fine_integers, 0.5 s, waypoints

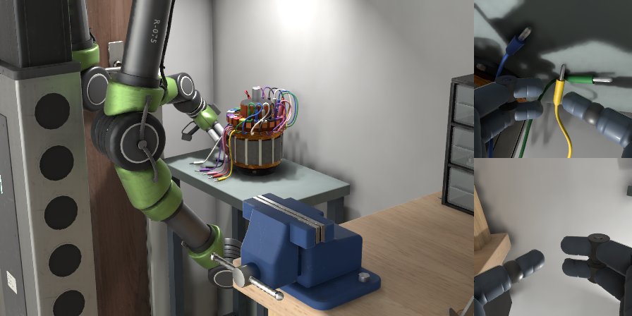R 391 -283 -1, 100 7 0, -7 100 1, 14, tips 0 -16 130, 12 15 131, -12 15 131. L 546 280 20, 42 -54 -73, 61 76 -22, 16, tips 0 17 130, 12 -16 131, -12 -16 130. Base. Camera -619 -1354 672, 55 77 -32, 81 -59 -1
39094,-28283,-148,-480,15724,562,1440,0,-1626,12993,1151,1538,13070,-1152,1511,13060,54644,27950,2046,7214,23569,-5688,1575,0,1700,12975,1152,-1611,13091,-1151,-1558,13039,0,0,0

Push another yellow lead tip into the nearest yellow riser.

39091,-28280,-146,-484,15723,558,1445,0,-1620,12999,1151,1527,13077,-1151,1522,13071,54815,28246,1385,7213,23567,-5688,1224,0,1536,12991,1152,-1395,12971,-1152,-1451,13039,-10,-5,1
